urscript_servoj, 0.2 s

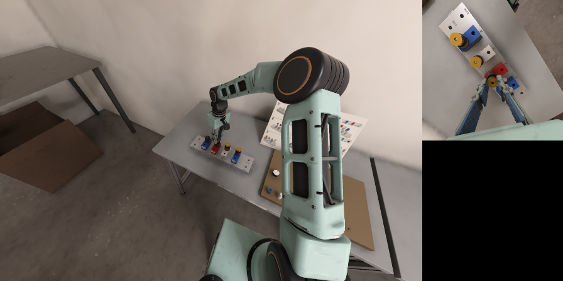R joints -18 46 29 88 -26 53 -7, 474 340 97, 0 0 -100, -88 47 0, 24. Torso joints 436. Base. Head 24 50. Camera -10 166 694, 59 26 -77, 40 -92 0
servoj([-0.3170, 0.8063, 0.4995, 1.5294, -0.4477, 0.9177, -0.1211])
rq_move(210)
set_torso([0.436])
set_base([0.000, 0.000, 0.0000])
set_head([0.4130, 0.8742])

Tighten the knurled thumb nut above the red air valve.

servoj([-0.3905, 0.7828, 0.3915, 1.5266, -0.3558, 0.9011, 0.3005])
rq_move(225)
